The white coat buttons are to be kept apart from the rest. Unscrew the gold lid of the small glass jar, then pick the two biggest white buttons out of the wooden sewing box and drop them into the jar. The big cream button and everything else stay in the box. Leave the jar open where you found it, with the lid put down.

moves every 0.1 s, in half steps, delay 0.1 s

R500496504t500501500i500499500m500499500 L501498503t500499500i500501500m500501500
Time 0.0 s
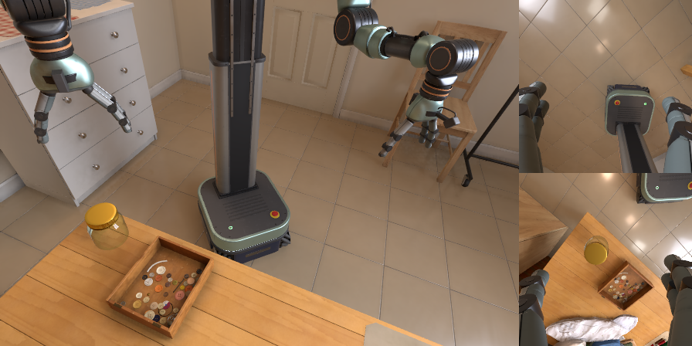C542 R421585372500600500592500540126t500425646i512574647m488574647e379492431 L606608406500600500408500461126t500575645i512426647m488426647e575558479

R497494501500508500500t500509500i500491500m500491500 L498496499499504502500t500491500i500509500m500509500
R492492494497518501500t500512500i500488500m500488500 L493492497498510506500t500488500i500512500m500512500
R486490488497536501500t500511500i500489500m500489500e498518506 L486484492496516509500t500489500i500511500m500511500
R482488482495552502500t500502500i500499500m500499500e498536510 L482478486497524512500t500493500i500501500m500501500
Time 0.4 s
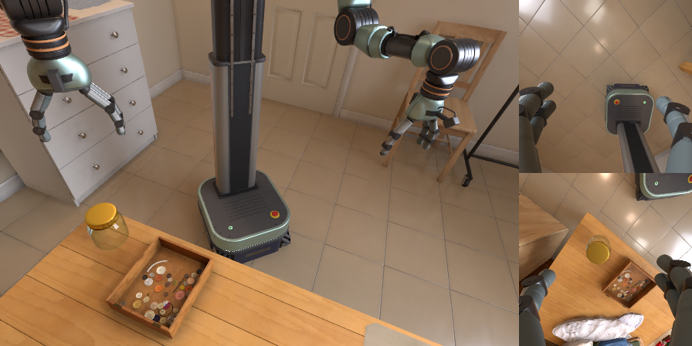C542 R420584370499600499596501528109t500436646i512562647m488562647e379494432 L604607405497600499406497466110t500564646i512437647m488437647e575557478

R483488478496564500500t500511502i500492502m500492502e499558517 L479472483496530516500t500495502i500505501m500505501
R484488476496572500500t500499499i500498499m500498499e505566513 L477470482493532517500t500502500i500504500m500504500
R488490478498576499500t500501499i500498499m500498499 L476470484491532516500t500500499i500504499m500504499
R493492480498576499500t500503500i500498500m500498500 L476468484492532514500t500499498i500502499m500502499
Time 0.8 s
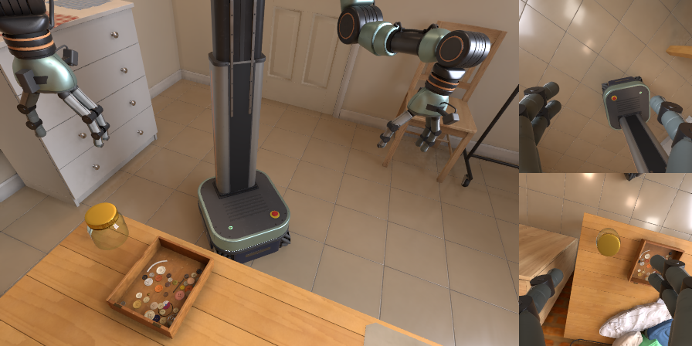C542 R416582365499600498598501478102t500439646i512558647m488558647e379506434 L599601401486599497402486488104t500562646i512442647m488442647e577555475

R501494483501572498500t500518501i500488501m500488501 L478470486492530514500t500498500i500501500m500501500
R506496485501570498500t500499500i500501500m500501500 L478470486492530514500t500486501i500511501m500511501
R508496490503556499500i500504499m500504499 L483472489493526512500t500499500i500501500m500501500
R509496495503542499500 L488478493494520510500i500498500m500498500
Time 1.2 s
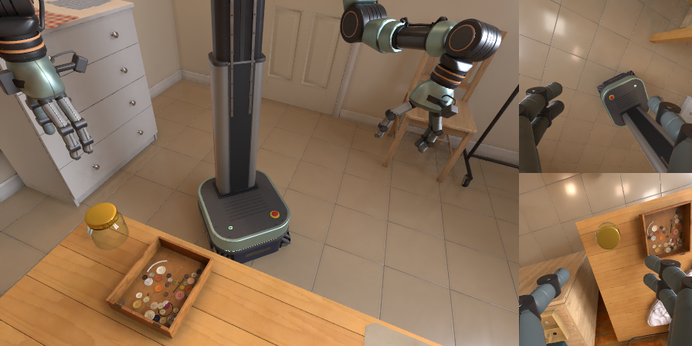C542 R417582361499600499577500436096t500443647i512556647m488556647e384518434 L594596397476597496403477509089t500554646i512447647m488447647e578553472

R507498499501526498500t500496499 L493486497495512507500
hold
hold
R500496504
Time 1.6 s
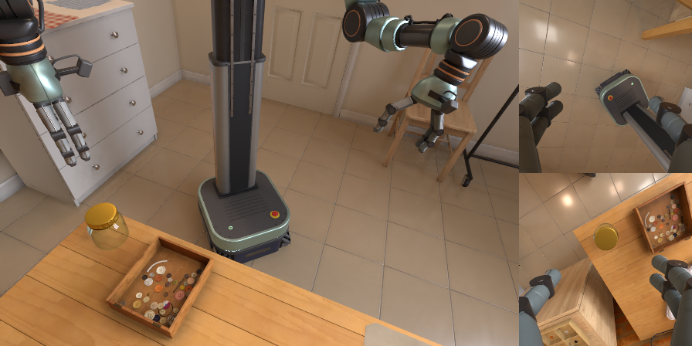C542 R418582360500600500569500428103t500440646i512560647m488560647e385520433 L593594396473596495405474515100t500559646i512442647m488442647e578552472

hold
hold
hold
R501494507 L502498505
hold
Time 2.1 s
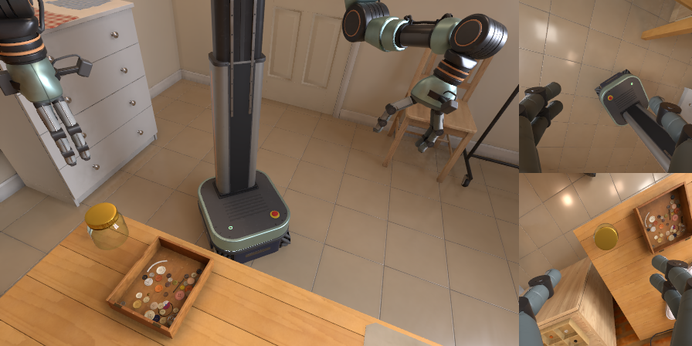C542 R418581361500600500569500428103t500439646i512560647m488560647e385520434 L593594397473596495405474515100t500559645i512442647m488442647e578552472

hold
hold
hold
R501500503 L501500503
R501508503e505518498 L501508503e502510496
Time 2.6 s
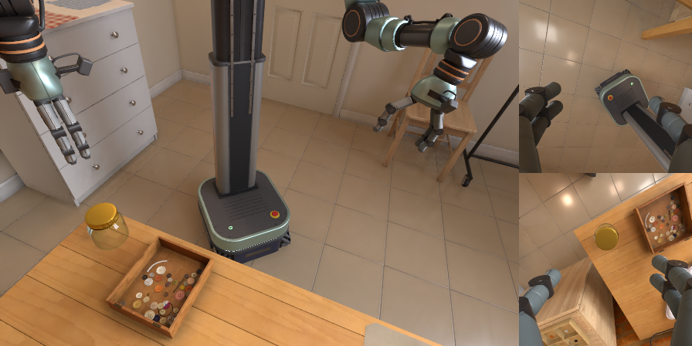C542 R418581361500600500569500428103t500439646i512560647m488560647e385520434 L593594397473596495405474515100t500559646i512442647m488442647e578552472

R500520504e503530499 L501522503e502522496
R500534504e503542499 L501536503e502536496
R500544504e504552500 L501544503e501542498
R501554503e508562501 L501554503e500544500
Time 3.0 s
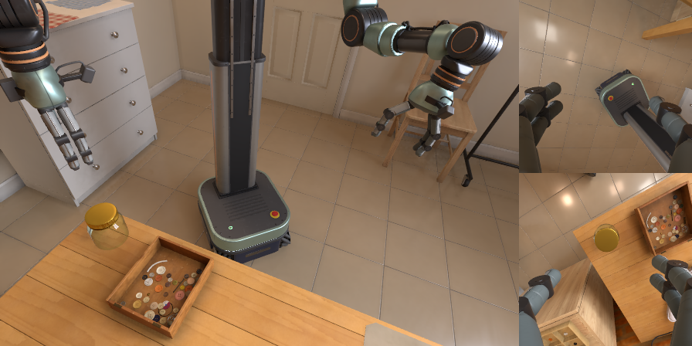C542 R418587361500600500569500428103t500439646i512560647m488560647e385527434 L593600397473596495405474515100t500559645i512442647m488442647e578559472

R499548502e506556500 L501550503e500542500
R500542504e504550500 L501544503e501542498
R500538504e503548499 L501540503e501542498
R500540504e503550499 L501542503e501542498
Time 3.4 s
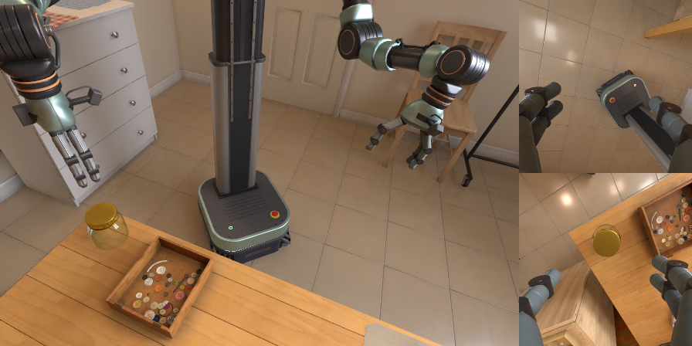C542 R418597361500600500569500428103t500439646i512560647m488560647e385537434 L593610397473596495405474515100t500559645i512442647m488442647e578568472

R501540503e505550498 L501544503e501542498
R501538503e503548499 L501540503e501540498
R500538504e503548499 L501538503e501540498
R500538504e503546499 L501538503e501540498
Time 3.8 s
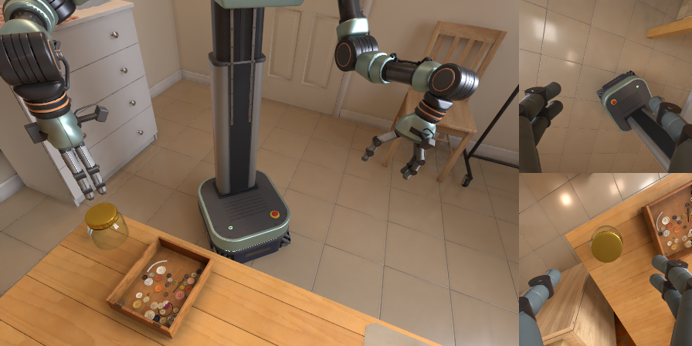C542 R418606361500600500569500428103t500439646i512560647m488560647e386545434 L593619397473596495405474515100t500559645i512442647m488442647e578577472

R500540504e503548499 L501540503e501542498
R501540503e503548499 L501542503e501542498
R501538503e503546499 L501538503e501540498
R501536503e503546499 L501538503e501540498
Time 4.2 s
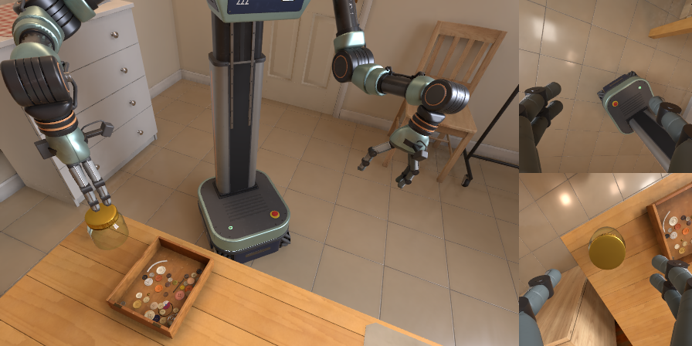C542 R418614361500600500569500428103t500439646i512560647m488560647e385552434 L593627397473596495405474515100t500559645i512442647m488442647e578584472

R500538504e503546499 L501538503e501540498
R500532504e501542498 L501534503e502540496
R498524504e499534497 L501524503e502536496
R499508502 L501510503e502520496
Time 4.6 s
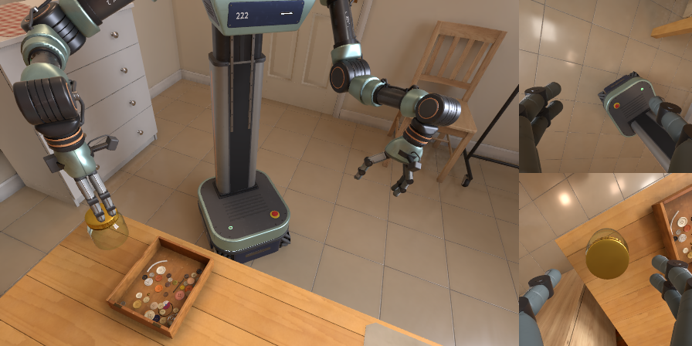C542 R418623361500600500569500428103t500439646i512560647m488560647e385562434 L593635397473596495405474515100t500559645i512442647m488442647e578594472

hold
hold
hold
R500500504
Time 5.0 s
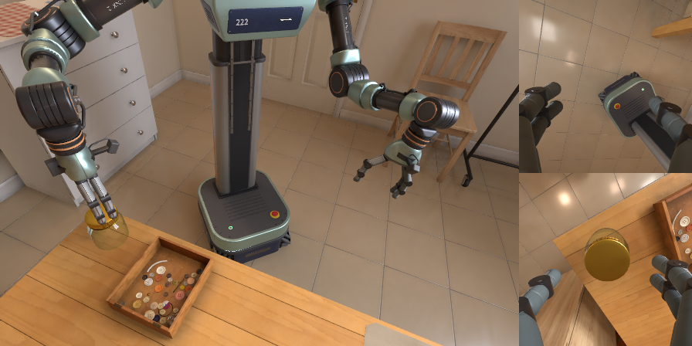C542 R418623361500600500569500428103t500439646i512560647m488560647e385562433 L593636397473596495405474515100t500559645i512442647m488442647e578595472

Rt500503500i500498500m500498500
R502516501500506500500t500505500i500495500m500495500
R503536497500512500500
R503552497500510500500i500495500m500495500
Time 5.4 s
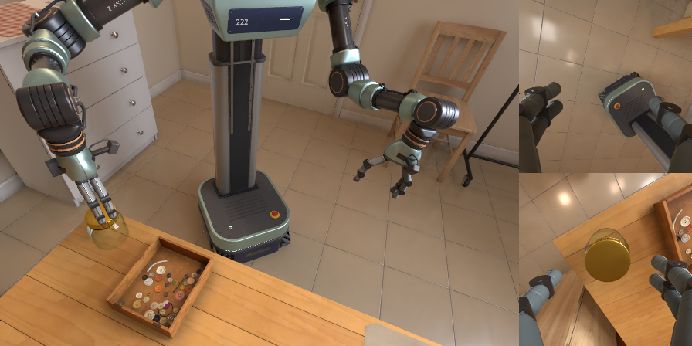C542 R418626361500600500567500426097t500443646i512557647m488557647e387566434 L593636397473596495405474515100t500559645i512442647m488442647e578595472

R502554501500506500500t500502500i500495500m500495500
R501536503i500495500m500495500
Rt500502500i500495500m500495500
Rt500503500i500495500m500495500
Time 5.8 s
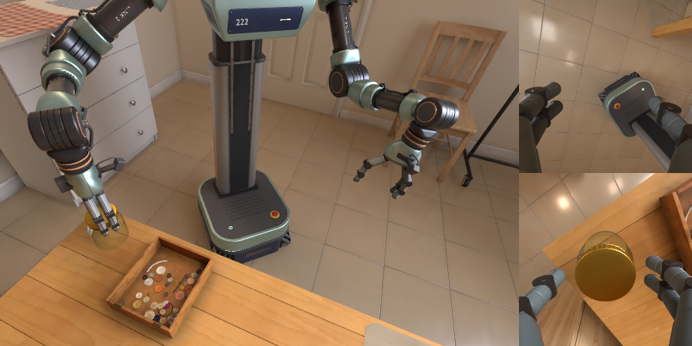C542 R418635360500600500564500423090t500445646i512551647m488551647e391573435 L593636397473596495405474515100t500559645i512442647m488442647e578595472

Rt500504500i500495500m500495500
Rt500504500i500495500m500495500
Rt500504500i500495500m500495500
Rt500504500i500495500m500495500
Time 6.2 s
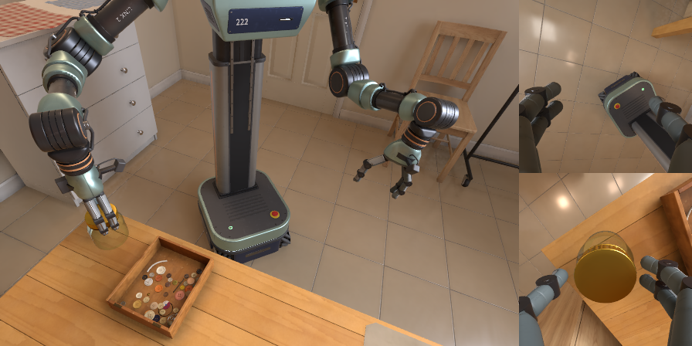C542 R418635360500600500564500423081t500448646i512547646m488547646e391573435 L593636397473596495405474515100t500559645i512442647m488442647e578595472

Rt500504500i500495500m500495500
Rt500504500i500495500m500495500
Rt500504500i500495500m500495500
Rt500504500i500495500m500495500
